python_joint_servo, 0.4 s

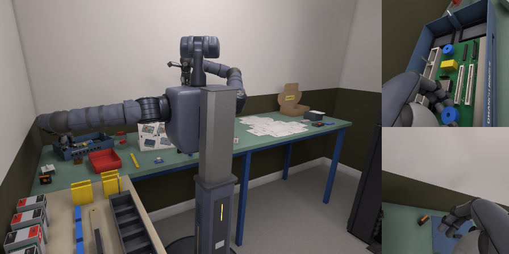R joints 112 37 -85 100 73 -104 85, 560 -179 329, 0 1 -100, 88 -47 0, 29, tips 15 25 124, 24 69 125, 7 69 125, -10 40 66, -21 39 60. L joints 69 75 -80 62 123 -58 -62, 532 558 43, -1 0 -100, -81 58 1, 18, tips 15 -31 124, 24 -65 125, 6 -63 125, -10 -40 59, -21 -39 54. Torso joints 693. Base. Camera -792 479 547, 84 -44 -31, -46 -89 1
right.servo_j([1.956, 0.654, -1.480, 1.745, 1.274, -1.816, 1.477])
right.gripper.move(0.029)
right.move_thumb(0.015, 0.025, 0.124)
right.move_index(0.024, 0.069, 0.125)
right.move_middle(0.007, 0.069, 0.125)
right.move_ring(-0.010, 0.040, 0.066)
right.move_little(-0.021, 0.039, 0.060)
left.servo_j([1.202, 1.314, -1.389, 1.084, 2.138, -1.005, -1.081])
left.gripper.move(0.018)
left.move_thumb(0.015, -0.031, 0.124)
left.move_index(0.024, -0.065, 0.125)
left.move_middle(0.006, -0.063, 0.125)
left.move_ring(-0.010, -0.040, 0.059)
left.move_little(-0.021, -0.039, 0.054)
torso.move(0.693)
base.move(0.000, 0.000, 0.000)

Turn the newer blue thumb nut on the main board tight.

right.servo_j([1.955, 0.656, -1.479, 1.747, 1.274, -1.816, 1.476])
right.move_thumb(0.016, 0.025, 0.124)
right.move_ring(-0.010, 0.041, 0.066)
left.servo_j([1.206, 1.219, -1.341, 0.901, 2.192, -1.226, -1.388])
left.gripper.move(0.003)
left.move_thumb(0.017, -0.055, 0.114)
left.move_index(0.021, -0.052, 0.121)
left.move_middle(0.006, -0.054, 0.121)
left.move_ring(-0.010, -0.041, 0.057)
left.move_little(-0.021, -0.041, 0.052)
